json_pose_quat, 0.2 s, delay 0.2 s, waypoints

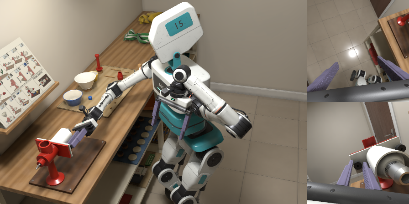R 669 51 175, 72 69 -2, 59 -63 -50, 32. L 297 344 323, 30 0 -96, 48 -86 15, 128. Base. Camera 809 1389 1264, -33 -76 -56, -89 44 -7
{"right": {"position": [0.669, 0.051, 0.175], "rotation": [0.421, -0.707, -0.086, -0.561], "gripper": 0.032}, "left": {"position": [0.297, 0.344, 0.323], "rotation": [0.038, 0.954, 0.259, 0.145], "gripper": 0.128}, "base": [0.000, 0.000, 0.000]}

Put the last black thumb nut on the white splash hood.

{"right": {"rotation": [0.150, -0.608, -0.372, -0.685]}, "left": {"position": [0.296, 0.345, 0.323], "rotation": [0.039, 0.955, 0.254, 0.144]}, "base": [0.000, 0.000, 0.001]}
